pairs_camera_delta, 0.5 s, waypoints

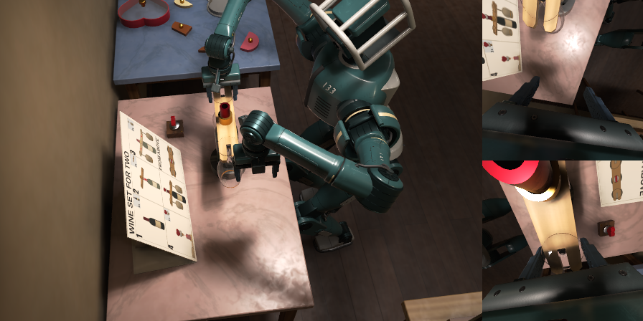R -58 -200 1382, 2 54 84, -99 10 -4, 67. L 40 37 1159, 2 54 84, 99 -11 4, 86. Base. Camera 1291, -1 -55 -84

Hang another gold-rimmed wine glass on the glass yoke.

R: grip=+19 | L: position x=+0 y=+0 z=+0
